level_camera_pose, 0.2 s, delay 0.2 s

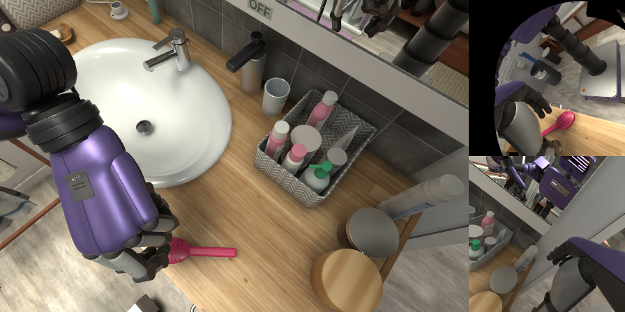R 398 388 10, 0 100 0, 66 0 75, 168, tips 26 -18 216, 37 182 218, 7 183 219, -22 184 213, -49 181 180. L -149 538 100, 33 94 6, -18 0 98, 80, tips 26 -29 218, 41 -135 219, 11 -135 219, -17 -70 116, -37 -68 104. Camera 660, 3 90 43, 100 -3 0
R599597252500600500566500575168t500500500i500500500m500500500r500500500l500500500 L463635275533594506482500598080t500500500i500500500m500500500r500500500l500500500

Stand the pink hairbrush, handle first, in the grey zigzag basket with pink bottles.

L463639268535594499502500600080l501500500
